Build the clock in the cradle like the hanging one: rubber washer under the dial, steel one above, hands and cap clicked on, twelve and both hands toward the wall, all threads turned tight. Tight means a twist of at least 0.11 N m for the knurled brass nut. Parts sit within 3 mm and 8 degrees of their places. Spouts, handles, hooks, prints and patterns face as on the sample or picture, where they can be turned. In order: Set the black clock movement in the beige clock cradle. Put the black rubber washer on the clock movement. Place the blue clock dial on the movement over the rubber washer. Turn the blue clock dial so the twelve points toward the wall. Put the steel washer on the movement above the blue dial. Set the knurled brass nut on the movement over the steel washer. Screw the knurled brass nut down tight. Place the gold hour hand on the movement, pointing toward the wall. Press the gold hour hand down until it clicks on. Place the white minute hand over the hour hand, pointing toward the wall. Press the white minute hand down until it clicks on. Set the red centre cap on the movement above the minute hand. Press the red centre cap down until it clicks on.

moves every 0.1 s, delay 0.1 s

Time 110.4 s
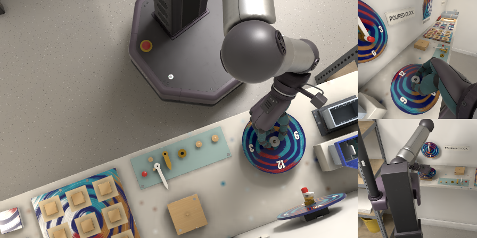C583 R564812277529582450414500450010t515530624i515566625m506544567r490541560l479541554e534696302

R500504501
R500505501
hold
hold
hold
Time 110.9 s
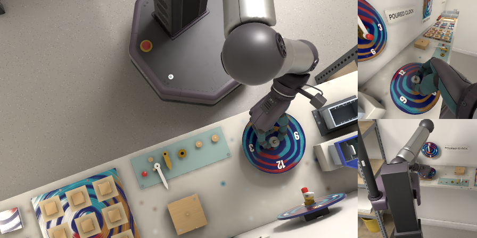C583 R564814277529581450414500450010t514530624i516566625m506544567r490541560l479541554e534697302

Rt500504499
Rt500502500i500498500
Rt500499500i500501500
Rt500497500i500503500
Rt499495500i500505500
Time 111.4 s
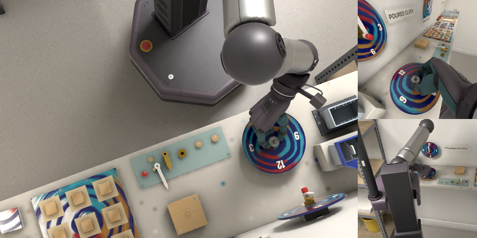C583 R564814277529582450414500450012t515529625i516567625m506544567r490541560l479541554e534697302

Rt500491500i500506500m500500502r500500502l500500502
Rt500490500i500503500m500500505l501498503
Rt500491500m500500506l500498503
Rr500500502l500499503
R498495503m500500502
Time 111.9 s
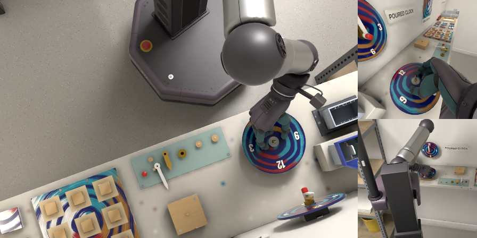C583 R564814277529582450414500450025t515518624i516572626m506543573r490541562l478539557e534697302

R497489505t499499500i499500500m500500501r500500502
R495478508t499501500m500500501r500500502l500500501
R493470511t500503500e489473511
R493471511t500504500r500500502
R495478509r500499501
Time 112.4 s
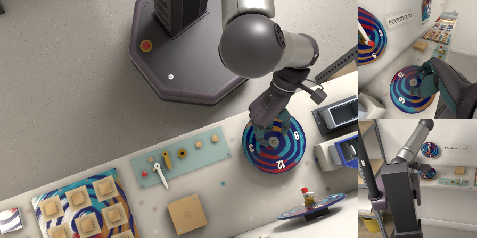C583 R563806280529582450414500450023t515520624i515573626m506543574r490541565l478539559e531690305

R497487505
R498492503
R499495502
R499496502
hold
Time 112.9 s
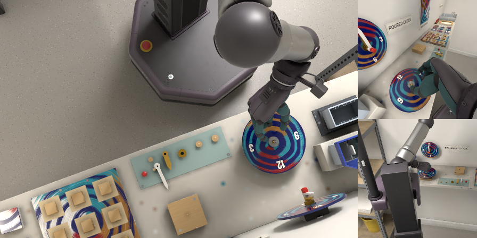C583 R562802281529582450414500450022t515521624i515573626m506543574r490540566l478539559e530686306

hold
R499499501
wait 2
Rt500499500i500501500
Rt500493501i500508501
Rt500482501i500520501
Rt500473500i500527499
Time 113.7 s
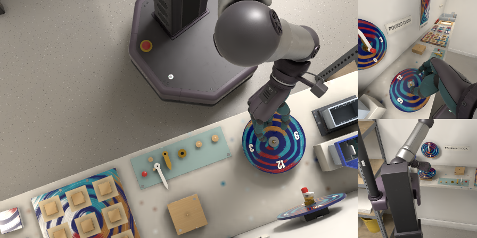C583 R562802281529582450414500450035t515513625i515583627m506543574r490540566l478539559e530686307

Rt500475498i500523497
Rt500484497
hold
hold
hold
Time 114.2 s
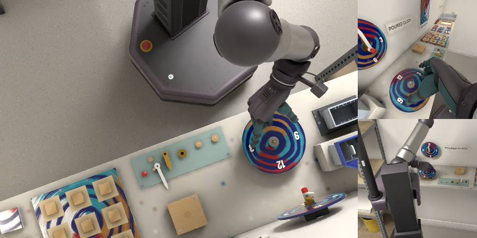C583 R562802281529582450414500450071t515488623i515604624m506543574r490540566l478539559e530686307

hold
R498501499501498501500
R496503496503496502500e490501500
R492506491505493503500e480501500
R487509486507489505500e470501501
R481511482509485506500e462501504
R475513479511481508500e454500507
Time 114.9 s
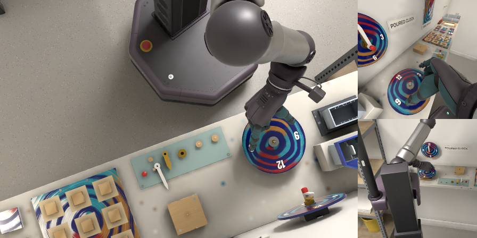C583 R559804278530585457418500443071t515488623i515604624m506543574r490540566l478539559e522686307

R469512477511478510500e448500511
R463511477511474512500e443500515
R456510478510471513500e441500520
R449508480508468514500e440500524
R443506484507467514500e441499529
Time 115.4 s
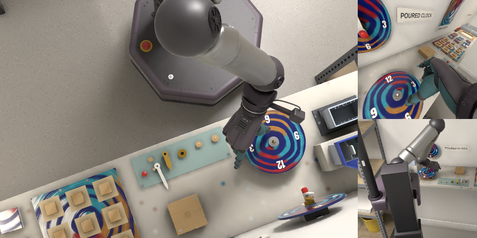C583 R546810270527595481441500419071t515488623i515604624m506543574r490540566l478539559e501686313

R439504489505467515500e443499532
R437503494504468515500e448500534
R439502499503470515500e453500534
R443501503502473514500e460500532
R450501505501477512500e467500529
